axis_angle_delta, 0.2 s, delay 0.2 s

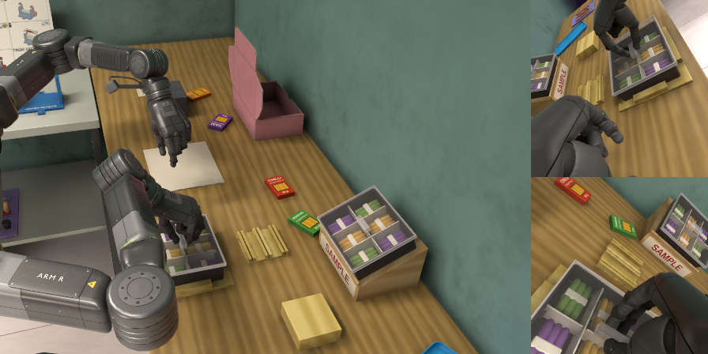R 451 -60 74, 3 -1 -100, 100 2 3, 8, tips 15 35 124, 23 58 126, 7 58 125, -11 43 56, -22 41 51. L 461 181 121, 0 0 -100, -30 96 0, 25, tips 15 -19 124, 15 -75 126, 6 -43 74, -10 -41 66, -21 -39 59. Base. Camera 332 -930 853, 26 77 -58, 95 -29 4

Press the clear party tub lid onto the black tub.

right position: 0.0 0.0 -0.8; rotation: 0.76 -0.65 0.00 1.3; gripper: 0.0; thumb: 0.2 1.8 -0.6; index: -0.2 -1.0 -0.4; middle: -0.1 -0.9 -0.4; ring: 0.0 -0.1 0.0; little: 0.1 -0.1 0.0
left position: 0.0 0.0 0.0; gripper: 2.5; thumb: 0.0 0.0 0.0; index: 0.0 0.0 0.0; middle: 0.0 0.0 0.0; ring: 0.0 0.0 0.0; little: 0.0 0.0 0.0
base: 0.0 0.0 0.0
